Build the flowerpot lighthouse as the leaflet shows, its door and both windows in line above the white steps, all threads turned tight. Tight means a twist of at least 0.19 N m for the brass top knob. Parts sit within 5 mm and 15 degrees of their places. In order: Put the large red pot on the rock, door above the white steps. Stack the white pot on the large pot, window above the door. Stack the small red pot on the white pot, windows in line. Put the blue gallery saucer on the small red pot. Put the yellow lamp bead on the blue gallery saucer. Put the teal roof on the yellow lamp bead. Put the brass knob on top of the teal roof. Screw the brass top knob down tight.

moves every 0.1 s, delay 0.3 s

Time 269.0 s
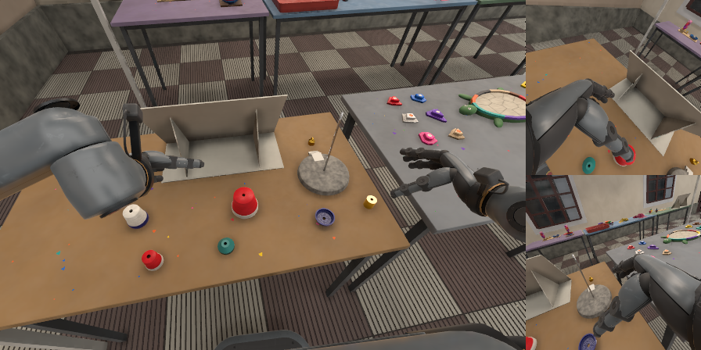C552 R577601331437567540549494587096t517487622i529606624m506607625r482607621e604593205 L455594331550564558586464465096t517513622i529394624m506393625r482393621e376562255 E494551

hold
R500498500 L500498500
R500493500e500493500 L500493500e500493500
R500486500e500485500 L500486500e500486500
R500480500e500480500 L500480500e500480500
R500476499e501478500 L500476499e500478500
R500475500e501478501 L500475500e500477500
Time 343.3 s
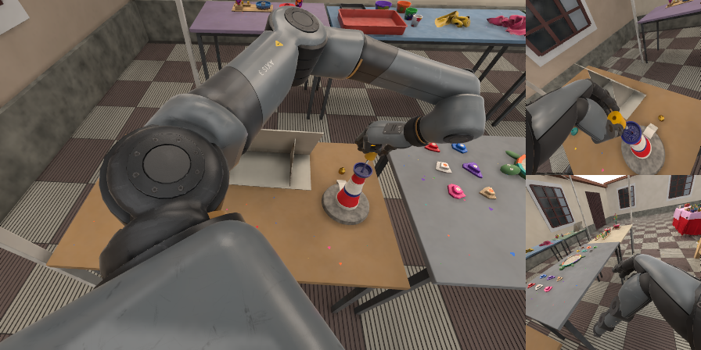C552 R625601209507567574600494496096t517487622i529606624m506607625r482607621e526593126 L577619364510597520585502448021t516474623i525436624m506436624r486457556e511543346 E556552

L500506500
hold
hold
hold
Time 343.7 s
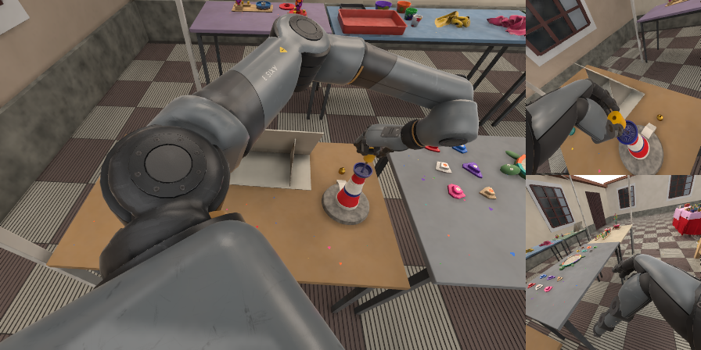C552 R625601209507567574600494496096t517487622i529606624m506607625r482607621e526593127 L577623365510597520585502448021t517474623i525436624m506436624r486457556e513545345 E556552

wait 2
L500514500
L500529500
L500532500
L500527500
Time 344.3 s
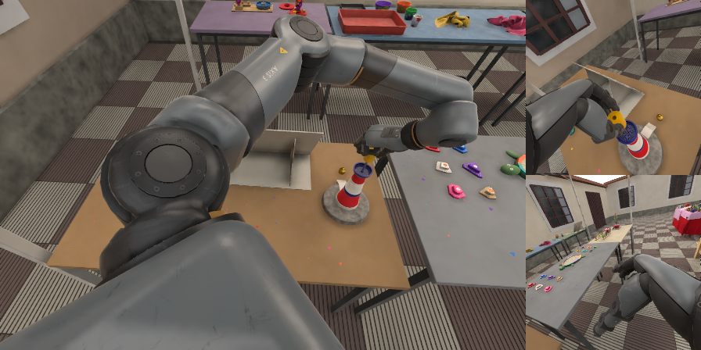C552 R625601209507567574600494496096t517487622i529606624m506607625r482607621e526593127 L577623365511597520585501448021t517474623i525436624m506436624r486457556e513545345 E556552

L499519500
L499511500
hold
L500501500
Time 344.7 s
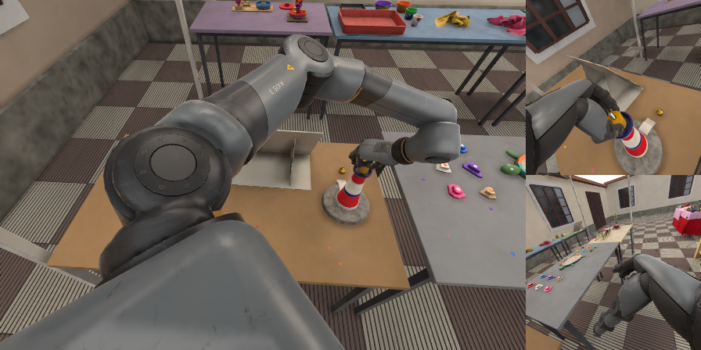C552 R625601209507567574600494496096t517487622i529606624m506607625r482607621e525593126 L577636365510597520585502448021t517474623i525436624m506436624r486457556e515552343 E556552

hold
Lt501483495m500508496
Lt500487497i500507498m500506497
L500500500t500496499i500502499m500502499
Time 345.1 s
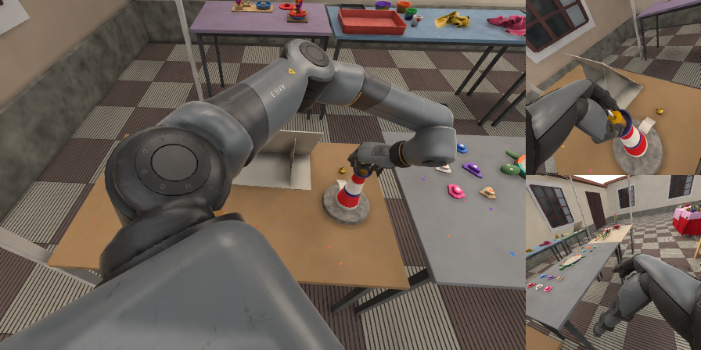C552 R625601209507567574600494496096t517487622i529606624m506607625r482607621e526593127 L577638365511597520585502448021t517474623i525436624m506436624r486457556e516554343 E556552

L500499500t500501500i500499500m500499500
Li500499500m500499500
L500496500t500501500i500498500m500498500
L499486499t500502500i500498500m500498500
L497474497t500505500i501494500m500493500r500501502
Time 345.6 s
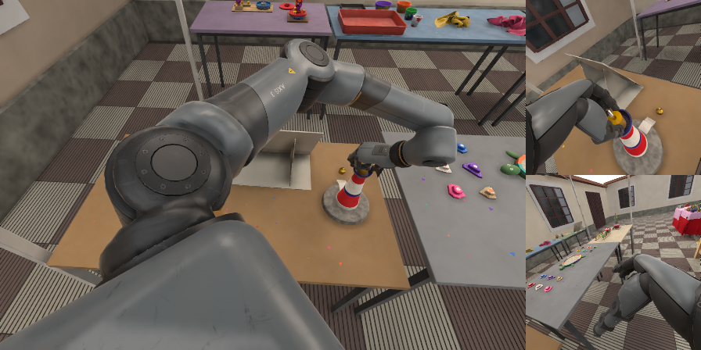C552 R625601209507567574600494496096t517487622i529606624m506607625r482607621e526593127 L577638365511597520585502448024t517476623i525434624m506435624r486457556e516553343 E556552

L492465489499501500500t500510500i501489500m500488500r500501505
L484463481499501501500t500514500i501485500m500484500r500502506
L470478476498501502500t500517500i502483500m500483500r500502506
L457496473497502502500t500512500i501487500m500487500r500501505
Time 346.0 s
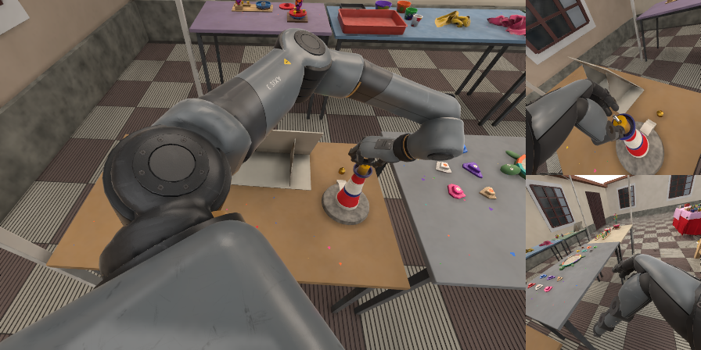C552 R625601209507567574600494496096t517487622i529606624m506607625r482607621e526593126 L576630363511597520585501448033t517479623i526430624m506430624r487458557e514550344 E556552

L451509475497502502500r500500504
L449515477497502502500
L449518478497502502500
L449520479497502502500
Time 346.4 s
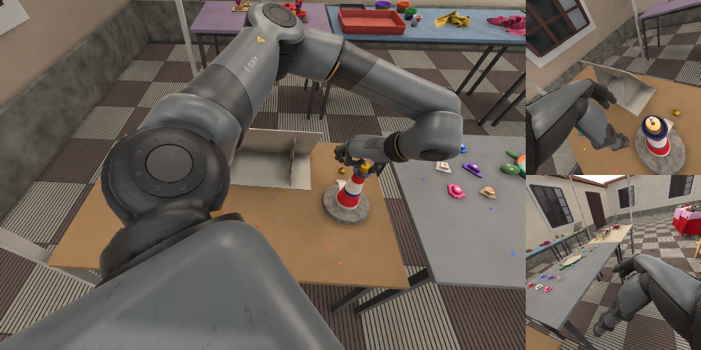C552 R625601209507567574600494496096t517487622i529606624m506607625r482607621e526593127 L562623353510598517583501445069t517497624i527411625m506411624r487460565e503543350 E556552

L450521479497502503500
L450521479497502503500
L451521480497502502500
L451522481497502502500
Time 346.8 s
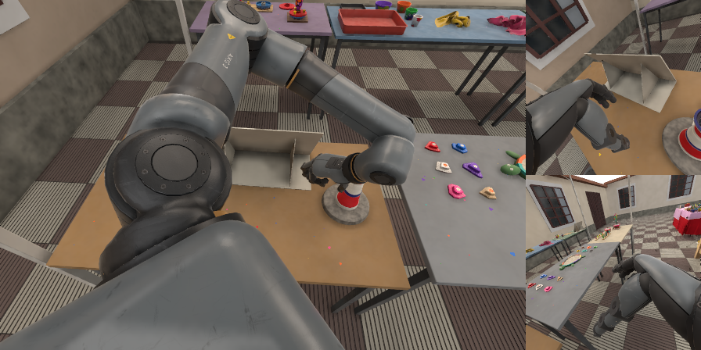C552 R625601209507567574600494496096t517487622i529606624m506607625r482607621e526593127 L539631343508599513582501442072t517498623i528410625m506409624r487460566e489543353 E556552

L452524481497502502500
L453525481497502502500
L455528482497503503500
L457531483497503503500e491512499
